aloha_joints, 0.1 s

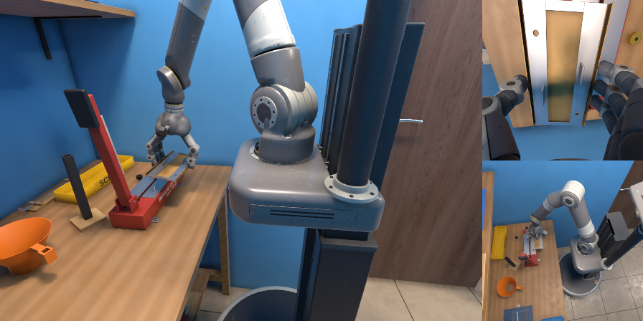R joints 41 18 9 132 -3 28 -40, 420 -205 138, 12 1 -99, 99 -6 12, 99, tips 0 -64 176, 30 58 178, 0 58 178, -30 58 178. Torso joints 811. Base. Camera 85 561 511, 11 -90 -43, -99 -12 -1
[0.711, 0.314, 0.155, 2.306, -0.059, 0.497, -0.690, 0.65, 0.000, -0.064, 0.176, 0.030, 0.058, 0.178, 0.000, 0.058, 0.178, -0.030, 0.058, 0.178, 0.811, 0.000, 0.000, 0.000]

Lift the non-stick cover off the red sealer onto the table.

[0.814, 0.305, 0.163, 2.384, -0.017, 0.438, -0.800, 0.55, 0.000, -0.048, 0.176, 0.030, 0.050, 0.178, 0.000, 0.050, 0.178, -0.030, 0.051, 0.178, 0.811, 0.000, 0.000, 0.000]
